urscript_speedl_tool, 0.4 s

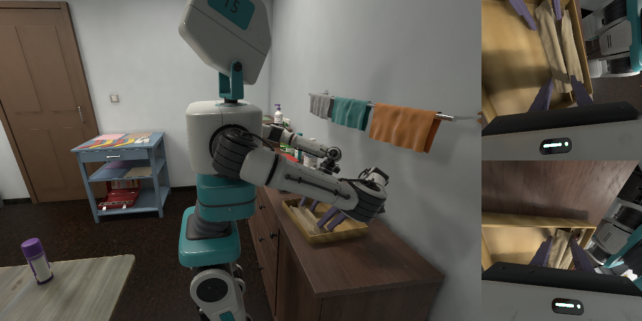R 320 551 743, -52 84 15, -83 -46 -30, 47. L 289 552 889, -47 84 -27, -86 -50 -7, 47. Base. Camera 588, -1 35 94, 100 2 0

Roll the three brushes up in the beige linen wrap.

speedl(in_tool([-0.002, 0.025, 0.005, 0.00, 0.00, 0.00]), a=5) # right
rq_move(139) # right
speedl(in_tool([0.001, 0.024, 0.006, -0.01, 0.00, 0.00]), a=5) # left
rq_move(140) # left
set_base([0.000, 0.000, 0.000])
